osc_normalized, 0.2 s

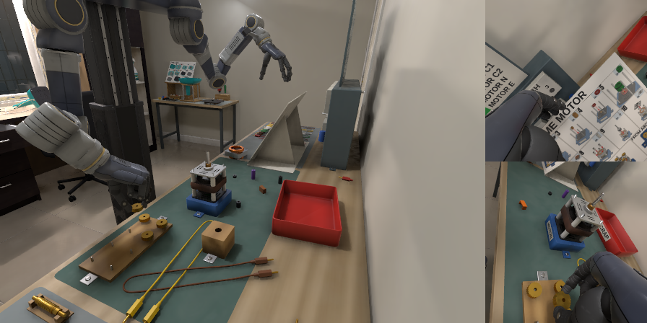R 367 -250 881, 0 1 -100, 39 92 1, 8, tips 14 32 124, 15 65 125, 6 45 63, -10 43 56, -22 42 51. L 331 448 1134, 0 0 -100, -100 0 0, 96, tips 15 12 123, 21 -106 124, 4 -106 125, -13 -107 122, -28 -104 102. Base. Camera 855 -502 1202, -53 75 -39, 81 59 2

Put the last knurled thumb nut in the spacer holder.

[-0.049, -0.100, -0.082, -0.004, 0.004, -0.152, 1.00, 0.000, 0.000, 0.000, 0.000, 0.000, 0.000, 0.000, 0.000, 0.000, 0.000, 0.000, 0.000, 0.000, 0.000, 0.000, 0.000, 0.000, 0.000, 0.000, 0.000, 0.000, -1.00, 0.000, 0.000, 0.000, 0.000, 0.000, 0.000, 0.000, 0.000, 0.000, 0.000, 0.000, 0.000, 0.000, 0.000, 0.000, 0.000, 0.000, 0.000]
